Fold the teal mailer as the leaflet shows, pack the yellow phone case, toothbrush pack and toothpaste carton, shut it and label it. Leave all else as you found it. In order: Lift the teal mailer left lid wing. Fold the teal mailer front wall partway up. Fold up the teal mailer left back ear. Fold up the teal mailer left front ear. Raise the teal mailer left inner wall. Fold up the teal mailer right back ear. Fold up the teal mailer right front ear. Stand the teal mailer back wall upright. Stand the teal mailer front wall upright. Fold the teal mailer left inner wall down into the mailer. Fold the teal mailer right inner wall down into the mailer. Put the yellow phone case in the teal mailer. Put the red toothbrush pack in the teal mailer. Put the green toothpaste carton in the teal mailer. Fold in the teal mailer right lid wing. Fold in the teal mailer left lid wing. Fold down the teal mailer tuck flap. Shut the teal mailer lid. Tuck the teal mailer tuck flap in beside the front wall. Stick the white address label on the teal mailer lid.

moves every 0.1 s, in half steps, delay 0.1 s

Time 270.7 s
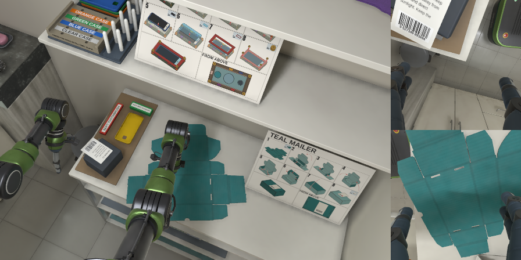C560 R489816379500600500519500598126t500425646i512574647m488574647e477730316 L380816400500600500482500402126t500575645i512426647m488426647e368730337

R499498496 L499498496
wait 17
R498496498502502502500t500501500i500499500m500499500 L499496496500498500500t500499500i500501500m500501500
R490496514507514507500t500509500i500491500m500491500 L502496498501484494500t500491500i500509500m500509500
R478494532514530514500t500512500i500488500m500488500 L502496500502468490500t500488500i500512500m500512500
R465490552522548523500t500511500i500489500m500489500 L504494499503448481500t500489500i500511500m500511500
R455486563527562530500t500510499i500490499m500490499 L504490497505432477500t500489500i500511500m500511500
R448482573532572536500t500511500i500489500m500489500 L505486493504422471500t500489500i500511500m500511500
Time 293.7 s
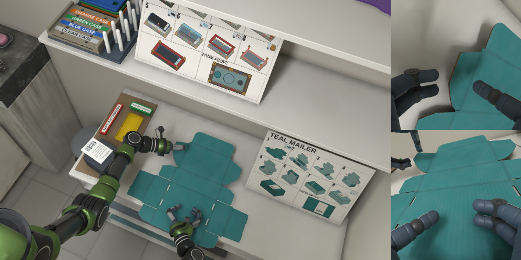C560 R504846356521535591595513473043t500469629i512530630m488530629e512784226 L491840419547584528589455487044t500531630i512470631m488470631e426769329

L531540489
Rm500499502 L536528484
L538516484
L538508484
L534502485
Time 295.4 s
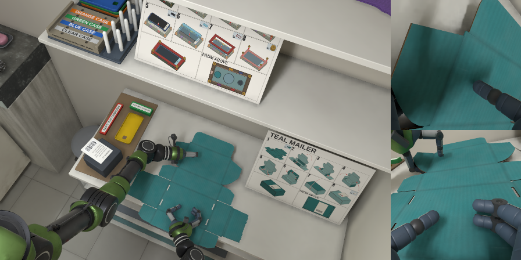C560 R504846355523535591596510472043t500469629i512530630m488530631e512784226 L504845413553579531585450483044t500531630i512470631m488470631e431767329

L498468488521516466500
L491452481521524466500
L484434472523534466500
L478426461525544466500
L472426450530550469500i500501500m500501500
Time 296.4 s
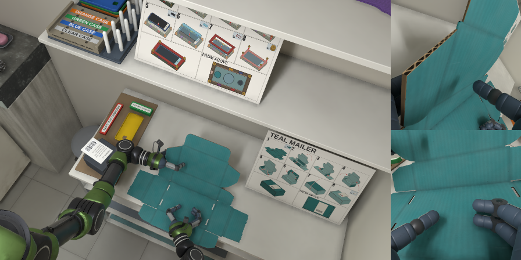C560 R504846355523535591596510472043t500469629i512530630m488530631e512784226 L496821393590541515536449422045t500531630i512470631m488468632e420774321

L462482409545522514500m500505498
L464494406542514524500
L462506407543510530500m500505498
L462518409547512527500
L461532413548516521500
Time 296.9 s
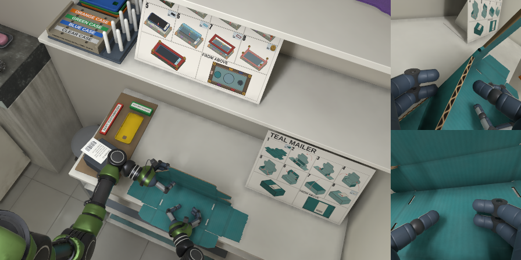C560 R504846355522535591596510473043t500469629i512530630m488530630e512784226 L488820373585549519531484406044t500531630i512470631m488470630e414783297

L461544417546522511500
L470532448535516501500m500504499
Rm500500503 L488504498514500488500
L505478546495486481500m500503499
L515470573481484481500
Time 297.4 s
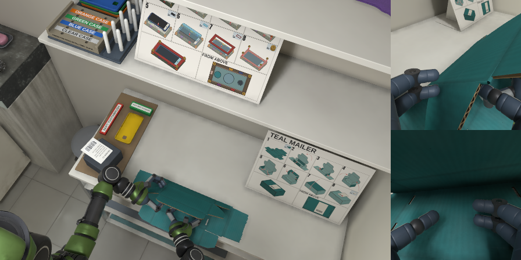C560 R504846355522535591596510473043t500469629i512530630m488530631e512784226 L483824366586544524526503403042t500531630i512470631m488472630e412784287

L514470579475486484500m500501500
L510474577474490486500m500500501
L502480566476492485500
L495484557480494485500m500499500
L487488548484490486500m500499500
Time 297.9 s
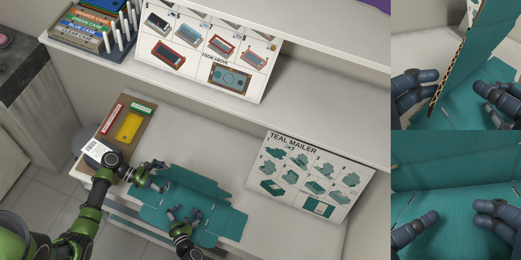C560 R504846355522535591596510472043t500469629i512530630m488530631e512784226 L485818381589538524532483407043t500531630i512470631m488472630e414782302

L478490544486482486500
L469492535490480487500m500499500
L459492526492484489500
L457498509499490496500
L458506488505496503500
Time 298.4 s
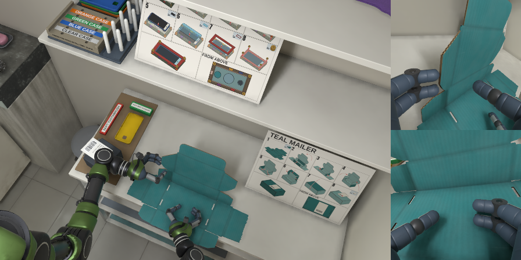C560 R504846355522535591596510473043t500469629i512530630m488530631e512784226 L478816388589533531540474412043t500531630i512470631m488470630e412781304

R502506498 L463520459512500512500
R505488495 L473534429517502520500
R508472501498500514500 L485546399524504527500
R512462510492500527500m500501501 L496552377529506530500
R513460520485500537500m500500499 L506556364531506534500
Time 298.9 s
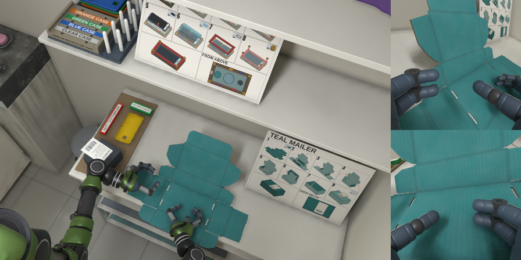C560 R505843356520538590595516472043t500469629i512530630m488530633e512784224 L472824373584541535541492409043t500531630i512470631m488470630e410784285

R516470528478500544500m500500498 L511560359534508537500
R518480538471500547500m500500498 L515562360534508539500
R519490544465502550500 L518564364536508539500
R519496546459502551500 L523570373539510541500
R519502544451504552500 L529578386543512544500
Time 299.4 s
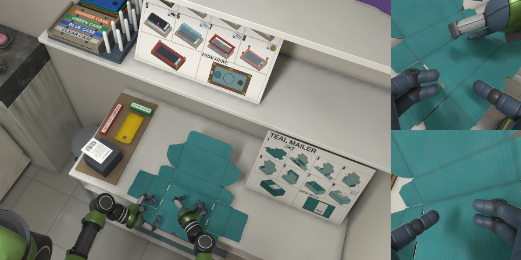C560 R508839364503561579585541466043t500469629i512530630m488530631e511784232 L476838344572554543534526410043t500531630i512470631m488470630e402782257

R520506539448504554500 L534576416543514542500
R518508536444506555500 L538566454540512536500
R514512528447506549500 L532546485532508525500
R511512519453506539500 L522524499
R505508509468506527500 L510508500507502507500
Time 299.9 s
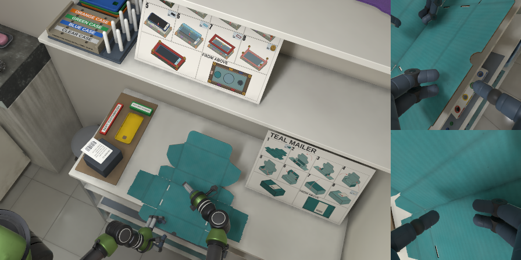C560 R511842370478583552565552445043t500469629i512530630m488530631e515783250 L483851334562558553518556419043t500531630i512470631m488470630e391780258

R502504502482504515500
hold
hold
hold
hold
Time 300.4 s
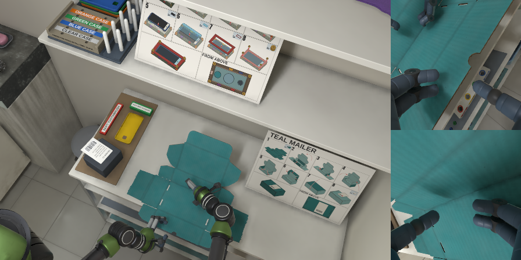C560 R511843371474585546561551440043t500469629i512530630m488530631e516783254 L483851334561558553517556419043t500531630i512470631m488470630e391780258

R498512502 L504500514
R495524505 L510500529
R493532507 L514502538
R493532507 L514500540
R494528503 L508492525500498498500
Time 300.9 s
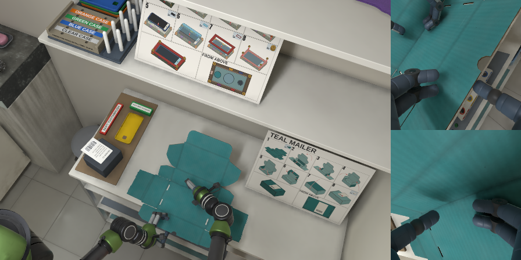C560 R511846372474585545561551439042t500469629i512530630m488528629e516782256 L485851340562558553517556419043t500531630i512470631m488470630e395782262

L502482512
Rm500503503 L499468504496496499500
Rm500504504 L499458506493494497500
L502452512491492495500
Rm500505505 L505450519491490495500t500498499
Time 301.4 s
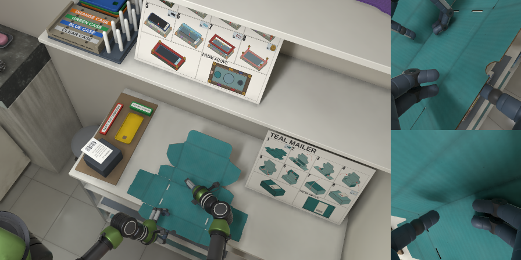C560 R511846372476587544562548438042t500469629i512530630m488527628e516782257 L485845342561559553520553418046t500533631i512470631m488470630e396782261

L508450527491490495500
Rm500506506 L511454535491492495500t500496498
L514462540489494496500
L519468548489496496500t500496498
Rm500507505 L522478551490498498500t500496498
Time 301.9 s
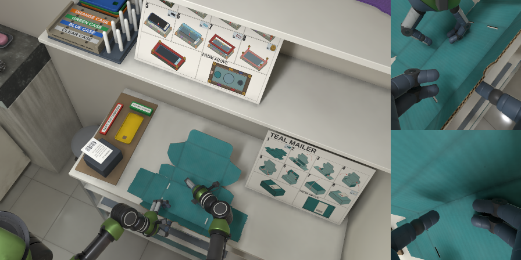C560 R511846372476587543562548438042t500469629i512530630m488527630e516782257 L487836348560560553526547416045t500533630i512470631m488470630e400783265

L522488555490500498500
Rm500508504 L522498555490502498500t500496499
L522506555490502498500
Rm500509504 L522516553490502498500
Rm500510504 L519520546491500497500
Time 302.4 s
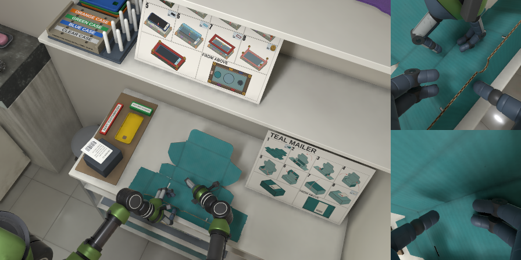C560 R511846372476587544562548438042t500469629i512530630m488527631e517782257 L492835359562563547526540412044t500531629i512470631m488470630e408784275

L504504514498498500500t500496500
Rm500510504 L489484477506498501500
Rm500510504 L478468449510498502500
Rm500511504 L471462440510498502500
L465456457t500499500
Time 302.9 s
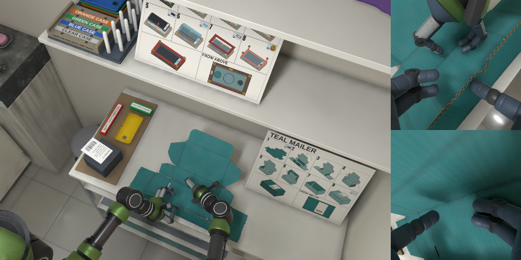C560 R511846373476587544562548438042t500469629i512530630m488528631e516782257 L490832355561562550527543414041t500528629i512470631m488470630e404784270

L459454486500498500500t500500501
L449470538490498498500t500501501
R495524497505500505500m500511503 L440492586481500495500t500503500
Rm500512503 L437518619478502491500
L441540630480502491500t500502500
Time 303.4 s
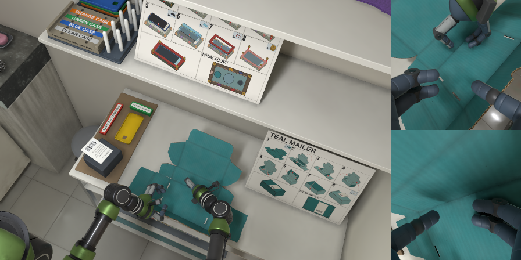C560 R511846373476587543562548438042t500469629i512530630m488528631e517782257 L479827363562564545528536411043t500530629i512470631m488470630e408784274

L445556632483502492500
L451564629481502493500
L462570625481504493500
L479574614479506493500
L509568586479512495500
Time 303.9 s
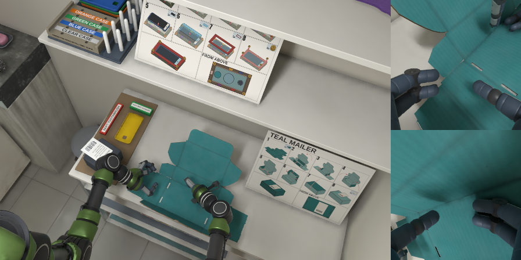C560 R511846373476587543562548438043t500469629i512530630m488529631e516782257 L470841390568565534527521406043t500531630i512470631m488470630e414781305

L532556554479516497500
L534536523484514498500
hold
hold
Rm500511504
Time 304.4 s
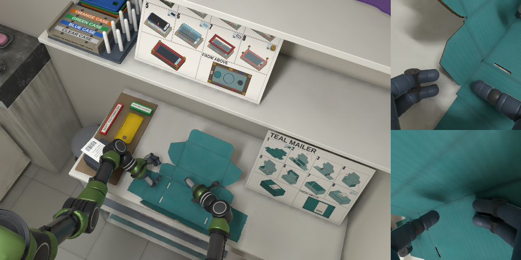C560 R511846373476587543562548437043t500469629i512530630m488529631e516782257 L474848397572566522520511403043t500531630i512470631m488470630e418772325

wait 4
L502502500
hold
hold
L538498494502504498500
L565494486504506497500
L556482467506504497500
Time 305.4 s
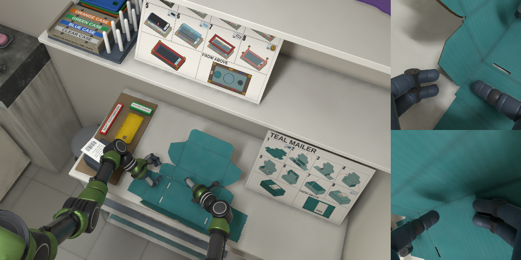C560 R511846373476587543562548437043t500469629i512530630m488529631e516782257 L477848396572566521519511402043t500531629i512470631m488470630e420772325

L523472450508500497500
L498470434510498497500
L495472426512496498500
L514478429514496500500
L537484440514496502500
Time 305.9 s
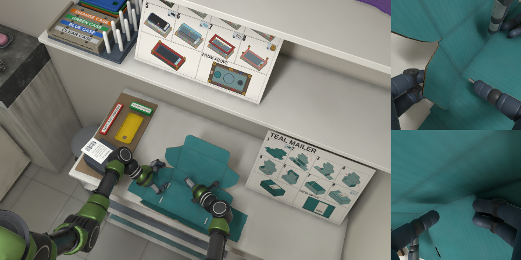C560 R511846373476587543562548437043t500469629i512530630m488529631e516782257 L481843384573563526519517403044t500531630i512469631m488470630e417781305

L560492459512496502500i500502499
Rm500510505 L573502477510496502500
L574514495510496502500i500503499
L570526510510496502500
L557532516
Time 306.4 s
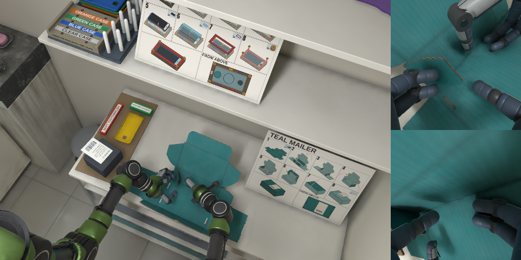C560 R511846373476587543562548438043t500469629i512530630m488529632e516782257 L494843378571562534522526406043t500531630i512470630m488470630e419782300

L543530518504498501500
L524520513i500499500
Rm500511503 L509508507m500499501
L486488500498502500500
L463468495494504499500
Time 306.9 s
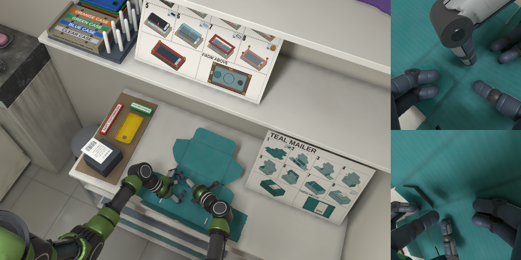C560 R511846373476587543562548438043t500469629i512530630m488529632e516782257 L500847381570562537523529407043t500531630i512470630m488471630e422781303

L439456499491504497500m500499501
L426456507489504496500m500499501
L420466518489504496500
L420478530489504496500m500501500
L424492536487498496500
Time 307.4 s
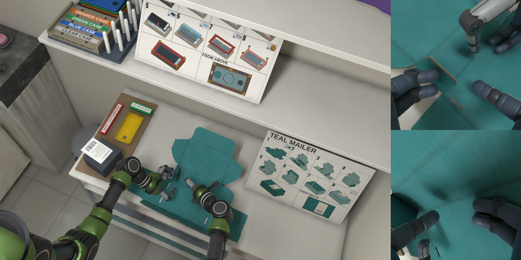C560 R511846373476587543562548438043t500469629i512530630m488529632e516782257 L487839382572562531521523405044t500531630i512470630m488469631e417781302

Rm500511503 L428502529481490493500
L421502502468474489500
L412498469454460487500
Rm500511503 L407490435441452485500
L408484413433452482500
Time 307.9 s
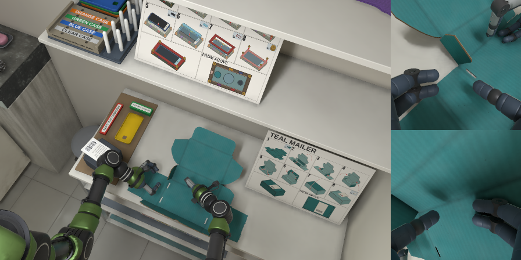C560 R511846373476587543562548437043t500469629i512530630m488529631e516782257 L469838382572563528537500407043t500531630i512470630m488470631e412783298

L416484401424456481500
L428490400418460482500
L453506400417468488500
L476520407420478494500
L501532425431490500500
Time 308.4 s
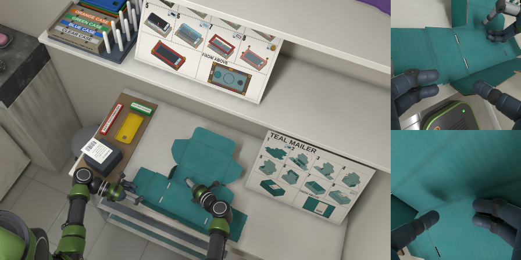C560 R511846373476587543562548438043t500469629i512530630m488529631e517782257 L454836361573567513558448437043t500531630i512470630m488470631e410784282

L517536449444498502500
L518526473464502503500
L510514488
hold
hold
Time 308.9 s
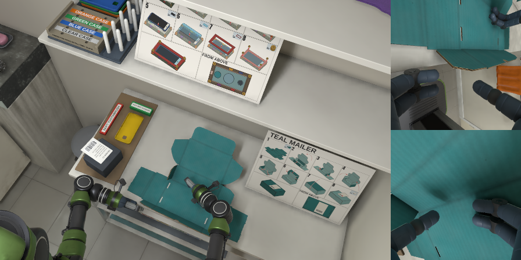C560 R511846373476587543562548438043t500469629i512530630m488529631e516782257 L455842352572569493560432458043t500531630i512470630m488470631e410784283

hold
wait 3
L503502504
hold
hold
L500500502
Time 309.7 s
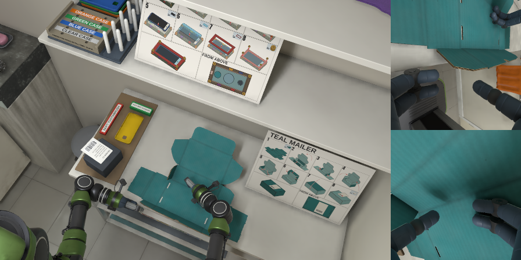C560 R511846373476587543562548438043t500469629i512530630m488529631e516782257 L455842352572569493560432458043t500531630i512470630m488470631e410784284

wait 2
L531498489
L558494481
L564486498498500500500
L553476526496500501500
L540474553496500501500
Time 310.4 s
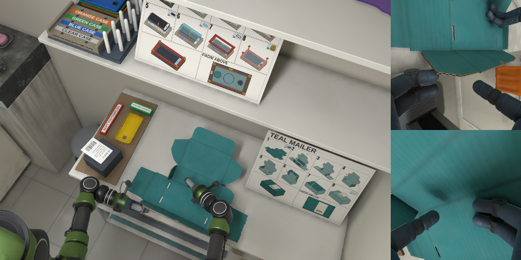C560 R511846373476587543562548438043t500469629i512530630m488529631e517782257 L463840351572569492560432458043t500531630i512470630m488470631e410784283

L539480559496500501500i500500501
L549486555496500501500
L559490542494500501500
L565490518
Rm500510503 L568490496
